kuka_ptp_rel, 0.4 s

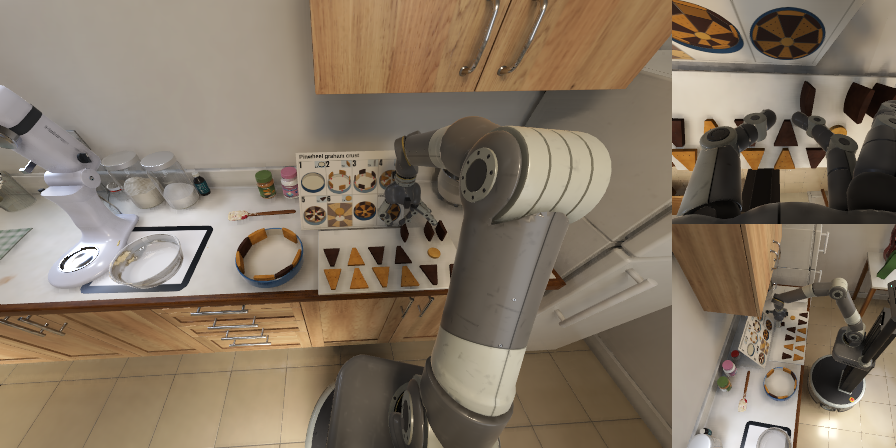R joints 0 25 9 96 -27 70 71, 614 60 105, 1 -5 -100, 22 -97 5, 20, tips 0 -23 176, 30 123 159, 0 21 178, -30 124 157. Torso joints 741. Base. Head 11 47. Camera 18 171 695, 67 13 -73, 18 -98 0

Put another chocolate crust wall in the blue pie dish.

PTP_REL {A1 3.25, A2 0.98, A3 -0.84, A4 -1.18, A5 0.86, A6 -0.58, A7 -5.35}
GRIP(20.0)
